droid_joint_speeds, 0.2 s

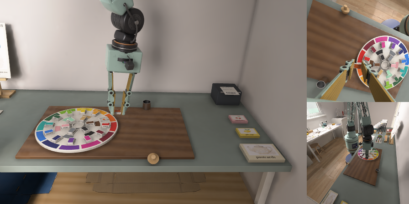R joints 8 32 112 6 41 -65, 696 -73 94, -7 8 -99, -79 61 11, 29. Torso joints 51. Base. Camera 68 -699 566, 72 53 -45, 61 -79 5

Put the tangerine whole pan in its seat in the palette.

[-0.29, -0.13, 0.28, -0.27, -0.34, -0.21, 0.87, 0.000, 0.000, 0.000, 0.00]
